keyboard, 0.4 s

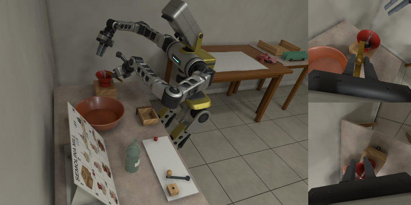R -289 613 1374, -33 85 -40, 55 52 65, 22. L -153 628 1140, -57 67 48, 64 0 77, 23. Base. Camera 856, 7 57 82, 99 -12 0

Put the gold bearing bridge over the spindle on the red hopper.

L> a56 r9 w74 i1 e14 j1 x23
